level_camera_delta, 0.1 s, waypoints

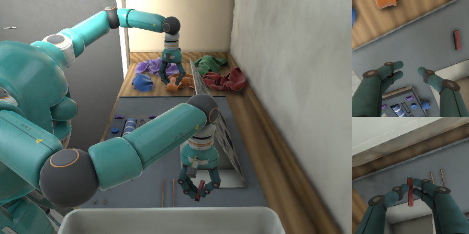R 57 525 550, 1 100 -1, -96 1 27, 5, tips 0 -12 144, 12 11 146, -12 11 147. L -18 472 1167, 0 100 -1, 90 -1 -43, 30, tips 0 24 145, 12 -23 146, -12 -22 146. Base. Camera 606, 0 49 87, 100 0 0

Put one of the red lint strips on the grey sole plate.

R430499549500492501495t500511495i500492497m500489495 L500500500500501500501t500499500i500501500m500501500 B500500500
